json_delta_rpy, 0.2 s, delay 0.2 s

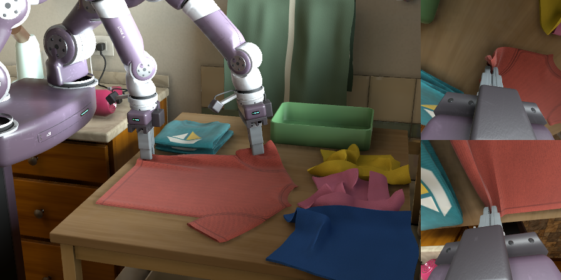R 306 84 837, 0 8 -100, 0 -100 -8, 5. L 567 142 853, 13 7 -99, 42 -91 -1, 5. Base. Camera 851 -1221 1383, -26 90 -34, 96 28 -1

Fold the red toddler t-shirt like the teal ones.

{"right": {"position": {"x": -0.1, "y": -4.0, "z": 3.9}, "rotation": {"roll": 2.7, "pitch": 0.0, "yaw": 0.0}, "grip": 0.07}, "left": {"position": {"x": -0.5, "y": -11.6, "z": 10.1}, "rotation": {"roll": 2.3, "pitch": -2.4, "yaw": -4.1}, "grip": 0.07}}
